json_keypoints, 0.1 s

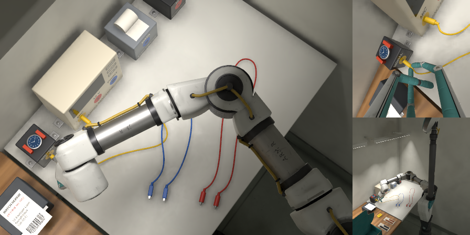R 703 -31 891, 50 -3 -87, -87 5 -50, 34, tips 0 54 154, 7 3 199, -8 3 200. Base. Camera 289 23 2263, 16 -23 -96, -82 -57 0
{"arm": {"points": [643.0, -27.6, 995.1, 725.9, -32.1, 904.4, 679.5, -29.6, 877.7], "thumb": [0.0, 53.7, 154.4], "index": [7.4, 2.7, 199.2], "middle": [-7.5, 2.8, 200.0]}, "base": [0.0, 0.0, 0.000]}

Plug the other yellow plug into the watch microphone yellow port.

{"arm": {"points": [643.8, -27.7, 995.0, 727.4, -32.3, 904.8, 679.7, -29.7, 877.3], "thumb": [0.0, 53.1, 154.8], "index": [-8.6, -1.2, 193.2], "middle": [9.3, -1.1, 193.2]}, "base": [0.0, 0.1, 0.000]}
